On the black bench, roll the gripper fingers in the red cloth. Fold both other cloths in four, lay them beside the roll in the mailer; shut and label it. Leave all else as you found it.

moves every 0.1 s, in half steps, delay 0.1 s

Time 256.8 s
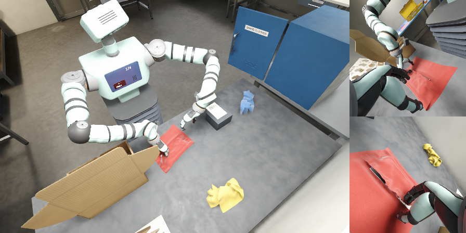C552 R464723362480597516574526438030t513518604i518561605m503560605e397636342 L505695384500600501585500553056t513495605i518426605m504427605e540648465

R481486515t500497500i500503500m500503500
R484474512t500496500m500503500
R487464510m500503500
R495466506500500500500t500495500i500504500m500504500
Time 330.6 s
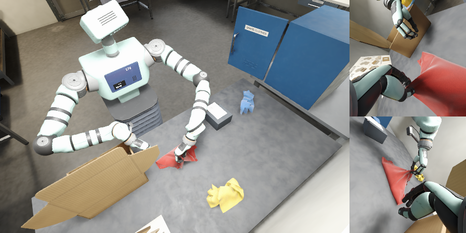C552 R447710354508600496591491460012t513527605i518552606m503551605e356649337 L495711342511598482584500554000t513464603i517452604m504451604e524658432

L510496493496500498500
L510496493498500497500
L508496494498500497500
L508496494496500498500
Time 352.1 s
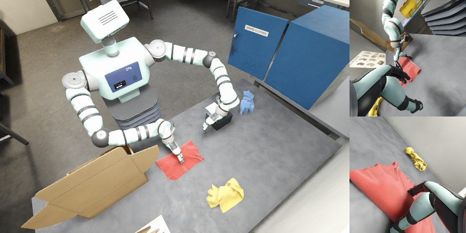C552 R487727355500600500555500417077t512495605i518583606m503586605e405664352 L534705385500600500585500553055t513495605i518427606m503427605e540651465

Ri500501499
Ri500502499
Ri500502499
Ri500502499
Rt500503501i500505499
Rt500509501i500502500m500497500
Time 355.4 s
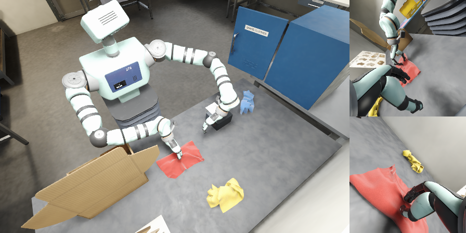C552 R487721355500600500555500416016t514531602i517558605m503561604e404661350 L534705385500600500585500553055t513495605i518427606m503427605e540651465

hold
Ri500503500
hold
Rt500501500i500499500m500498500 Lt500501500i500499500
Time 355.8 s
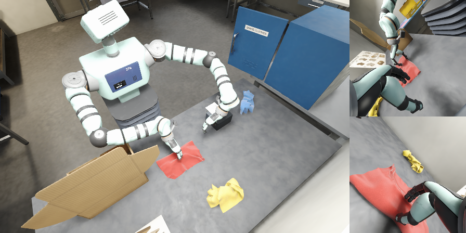C552 R487721355500600500555500417040t512513605i518565606m503566606e404661350 L534705385500600500585500553055t513495605i518427606m503427605e540651465

R496496501t501500500i500501500m500500499 L494496499500496500500
R494494499i500499500m500499500 L492496499500492500500t500502500i500498500m500498500
R492490499t500498500i500502500m500502500 L488498497500484500500
R489488496500502500500t500499499i500500499m500501500 L484500492500476500500t500502500i500498500m500498500
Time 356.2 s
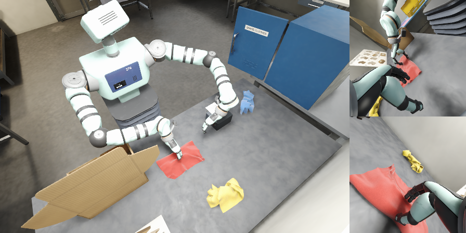C552 R486721355500600500555500417039t513513605i518565606m503565605e404661350 L533705384500600500581500559058t513496605i518425606m503425605e540650466

R488488494t500498500i500502500m500502500 L480500490500470500500
R486486495500502500500t500499500i500501500m500501500 L480500490500468500500t500502499i500498499m500498500
R486486495t500498500i500503500m500502500 L480500490500468500500
R485490494502502499500t500499500i500501500m500501500 L477500490499468498500t500502500m500498500
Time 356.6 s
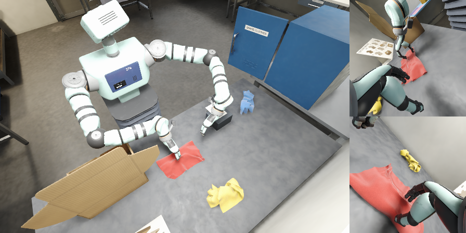C552 R484718354500600500554500416043t513512605i518567606m503567605e402660348 L529706382500600500564500577061t513498604i518424605m503424605e540650469

R482492493t500497500i500503500m500503500 L477500490499468498500t500502500i500498500m500498500
R481494492t500499500i500501500m500501500 L480502490500468500500t500500501i499500500m500500501
R483496491t500496500i500504500m500504500 L480502490500468500500t500502500i500498500m500498500
R483498491t500499500i500501500m500501500 L480502490500468500500t500501500i499500500m500499500
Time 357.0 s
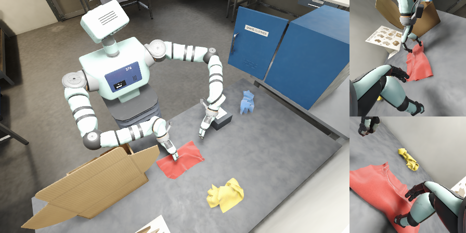C552 R480718352500600500553500415047t512510605i518570605m503569605e398659346 L525707379500600500543500590064t513499605i518422605m503422606e541648470

R481498492t500495500i500504500m500505500 L480502490500468500500t500503500i500497501m500497500
R480498490t500499500i500501500m500501500 L480504490500468500500t500501500i500499500m500499500
R480500490t500495500i500505500m500505500 L479504489500468500500t500503500i500497500m500497500
R480500490t500498500i500501500m500501500 L476506488500468500500m500498500
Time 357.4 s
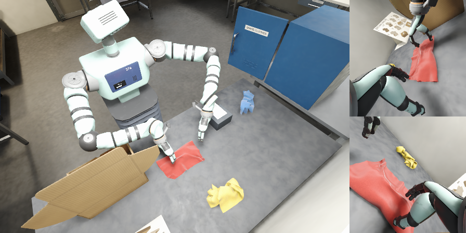C552 R477718349500600500553500415053t512507605i518573606m503573605e394660344 L521709377500600500520500598069t513501604i518420605m503420605e541647469

R480498490t500494500i500505500m500505500 L476508488499468498500t500502500i500497500m500497500
R481498492t500498500i500501500m500502500 L477510490499468498500i500499500m500499500
R483498491t500495500i500505500m500505500 L479512489500466500500t500502500i500498500m500498500
R483498491t500498500i500502500m500502500 L479512489500466500500t500501500i500499500m500499500
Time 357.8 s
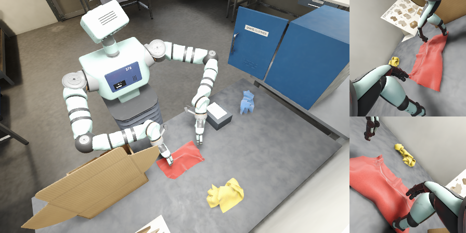C552 R473718347500600501553500415061t512502605i518576606m503576605e391659343 L517711374500600500495500600074t513504604i518417605m503418605e540651465

R480498490t500495500i500505500m500505500 L479512489500468500500t500502500i500498500m500498500
R480498490t500498500i500502500m500502500 L479514489500468500500
R481498492t500495500i500505500m500505500 L479514489499468498500t500502500i500498500m500498500
R481498492t501498500i500502500m500502500 L479512489499468498500i500499500
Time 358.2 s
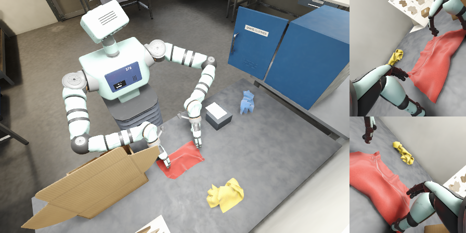C552 R469718345500600500553500415070t512498605i518581606m503580605e387659342 L513715371500600500470500595078t512506604i518415605m503416605e537657460

R483498491t501496500i500504500m500505500e488492494 L479512489500468500500t500502500i500499500m500498500e486520465
R483498491i500502500m500502500 L480512490500470500500
R485498494t500497500i500503500m500503500 L484508492499476498500i500499500
R490498497 L489504496499484498500m500499500
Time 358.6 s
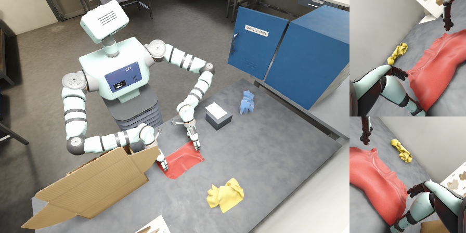C552 R466719343500600500553500415078t513494605i518585606m503584605e384658341 L509718369500600500452500588081t512508604i518414605m503414606e535660454

R494496499 L494500499500492500500
R497496500
L498498501
hold
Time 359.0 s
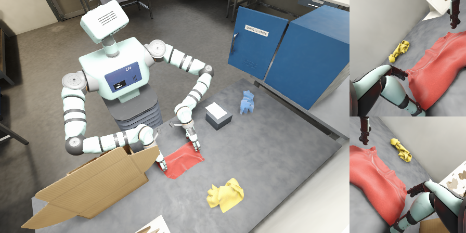C552 R465719342500600501553500415079t513493604i518585606m503585605e383658340 L508719368500600500447500585081t512508604i518413605m503413606e534662452

hold
hold
R498500501 L498500501
R498506501 L498504501
R500514500 L497512500
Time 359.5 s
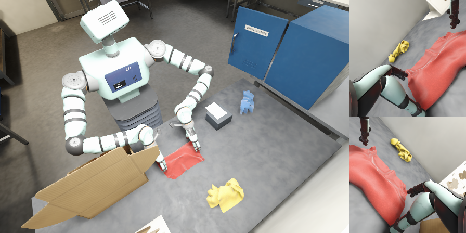C552 R466720342500600501553501415079t513493604i518585606m503585605e383659340 L508719368500600500447500585081t512508604i518413605m503413606e533663452

R503518500 L497520500
R501522502 L499522498
R500522500 L500522500
R500518500 L498518501
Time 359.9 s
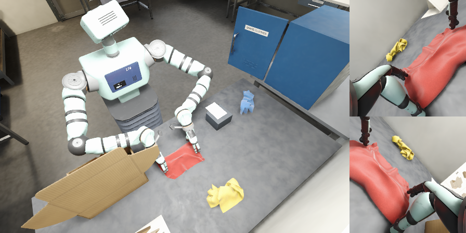C552 R466724342500600501553501415079t513493604i518585606m503585605e383661341 L508724368500600500447500585081t512508604i518413605m503413606e532665452

R498514501 L497514502
R498510501 L497508502
R497504502 L498504501
R497500502
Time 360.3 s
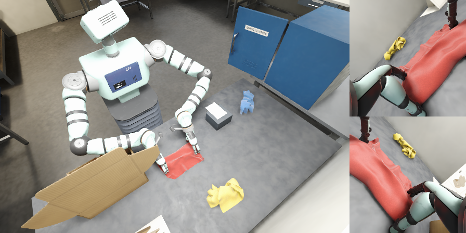C552 R466728342500600501553500415079t513493604i518585606m503586605e384663342 L508727368500600499447501585081t512508604i518413605m503413605e531667452

R498498501
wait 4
R500498500m501500500
hold
hold
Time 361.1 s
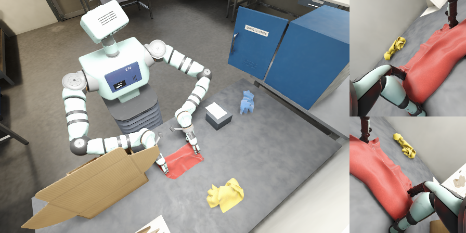C552 R466728342500600500553500415079t513493604i518585606m504586605e384663342 L508727368500600499447501585081t512508604i518413605m503413605e531667452

hold
Rt500502500i500499500 Lt500497501i500503501
Rt500506501m500498500 Lt500494502i500502501m500501500
Rt500502500i500501499 Lt500497500i500501500m500502500
Rt500502500m500499500 Lt500498500m500501500
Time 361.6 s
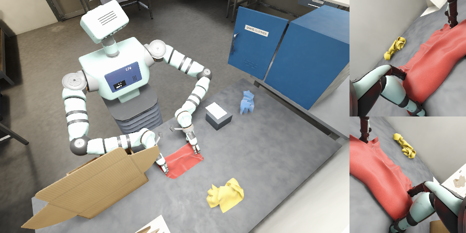C552 R466728342500600500553500415074t513496605i518582606m504585605e384663342 L508727368500600499447501585078t513505605i518415606m503414605e531667452

Rt500506501i500501500m500498500 Lt500495501i500502501m500502500
Rt500499500i500502499m500499500 Lt500501500i500498500m500502500
Rt500503500i500503499m500498500 Lt500499499i500501499m500505500
Rt500506500i500499500m500497500 Li500501499
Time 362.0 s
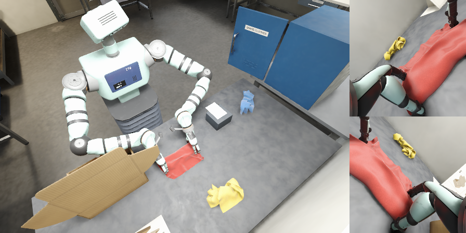C552 R466728342500600500553500415072t513498605i518582606m504584605e384663342 L508727368500600499447501585074t513503605i517416606m503416605e531667452

Rt500512501i500496501m500495501 Lt500500499i500501499
Rt500511501i500496501 Li500499499
Rt500509500i500496500m500496500 Lt500498500m500503500
Rm500497500 Lt500497500i500495498m500501500
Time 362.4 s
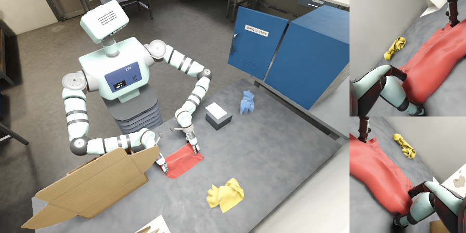C552 R466727342500600500553500415056t513510606i518578607m504579606e384663342 L508727368500600499447501585070t513502604i517419607m503419605e531667452

Ri500497500m500497500 Lt500492501i500498499m500502500
Rt500504499i500496499m500496500 Lt500499500
Rt500501499i500497499
R500500503m500495500
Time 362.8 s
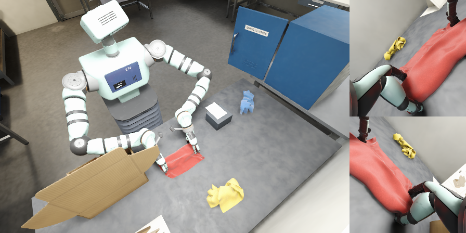C552 R466728342500600500553500415048t513514605i517574606m504575605e384663342 L508727368500600499447501585066t513498605i517419607m503420605e531667452

Ri500498499m499495500
Rt500499500
R498498501500500500500
Rm500497500 Lt500495500i500497499m500502500
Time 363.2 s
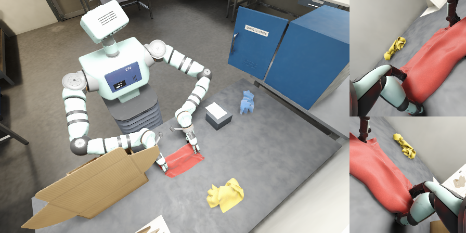C552 R467728342500600500553500415046t513513605i517572605m503571605e384664342 L508727368500600499447501585067t513499604i517419607m503421605e531667452

Lt500490501i501500500m500503500
Lt501485500i500503501m500505500
Rt500499500 Lt501487500i500504501m500505500
Rt500495500i500502500m500503500 Lt500490499i500505500m500505500
Rt500491500i500503500m500506500 Lt500495499i500505500m500505500
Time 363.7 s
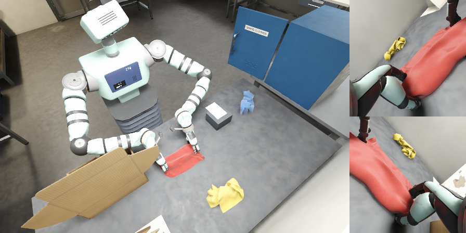C552 R467728342500600500553500415046t513512605i517572605m503569605e384664342 L508727367500600499447501585050t514485605i517420607m504425605e531667452

Rt500491500i500504500m500507500 Lt500499500i500504499m500504500
Rm500506500 Lt500501500m500504500
R498498501m500504500 Lt499502500
Rt500501500m500500501 Lt499503500
